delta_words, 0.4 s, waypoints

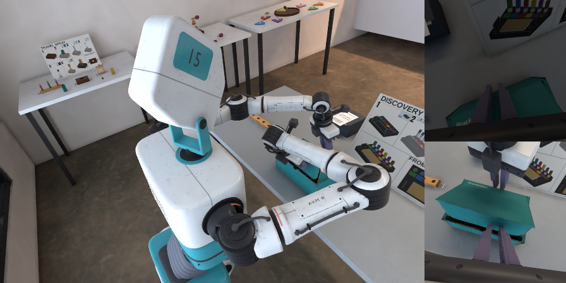R 236 749 760, 45 83 34, 60 0 -80, 16. L 373 797 865, 22 97 5, 26 -1 -97, 16. Base. Camera 875, -8 61 78, 99 14 0

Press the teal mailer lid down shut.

R left 5 down 24 near 3 tipaway 0 open 1 L left 4 down 7 near 2 tipleft 1 open 1 B500500500
